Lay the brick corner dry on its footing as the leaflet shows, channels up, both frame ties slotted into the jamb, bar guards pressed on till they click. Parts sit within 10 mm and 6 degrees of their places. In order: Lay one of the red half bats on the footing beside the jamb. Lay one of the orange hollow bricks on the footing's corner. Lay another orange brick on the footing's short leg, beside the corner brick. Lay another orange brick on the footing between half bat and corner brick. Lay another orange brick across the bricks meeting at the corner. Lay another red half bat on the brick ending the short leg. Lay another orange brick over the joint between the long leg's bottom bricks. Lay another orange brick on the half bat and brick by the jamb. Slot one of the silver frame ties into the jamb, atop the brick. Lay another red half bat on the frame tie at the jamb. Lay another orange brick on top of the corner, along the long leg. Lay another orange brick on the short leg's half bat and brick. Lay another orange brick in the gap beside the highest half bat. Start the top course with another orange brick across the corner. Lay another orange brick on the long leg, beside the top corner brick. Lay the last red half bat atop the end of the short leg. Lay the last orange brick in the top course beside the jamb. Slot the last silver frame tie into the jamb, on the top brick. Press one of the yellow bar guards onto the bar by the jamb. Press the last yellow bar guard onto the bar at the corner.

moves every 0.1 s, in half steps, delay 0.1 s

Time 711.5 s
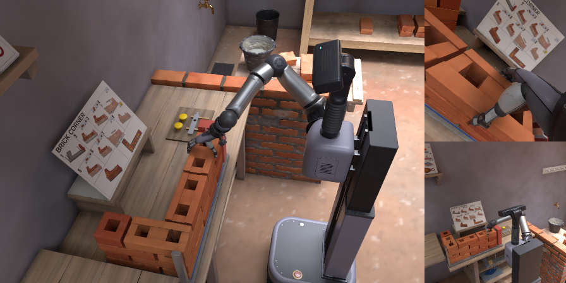C546 R471780500493598480403498523080t515485600i518601595m503601598r490602594e548716555

Rt495490494i500507496m500506496r500505497
Rt497489494i500504498r500504498
Ri500501500
Rt501496496r500502499
R502494498
R502480498
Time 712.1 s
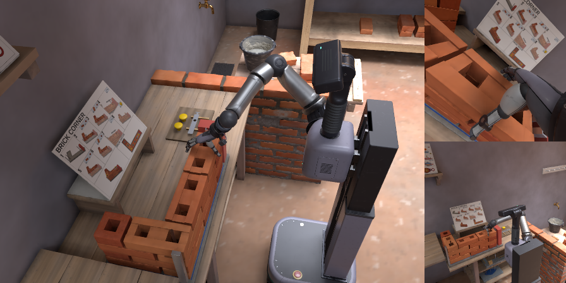C546 R471780500493598480403498523080t512472592i518607592m503607594r490608591e548716555

R502460498
R502438498
R502430498
R500446498
hold
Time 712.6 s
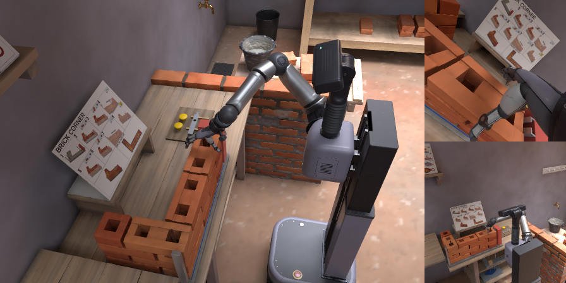C546 R471771500493598480403498523080t513472591i518607592m503607594r490608590e551713555

hold
hold
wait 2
Rt500500501i499499501m500498501
Rt500504505i497494505m500480505r499491505
Rt501510508i496488509m500447495r499456506
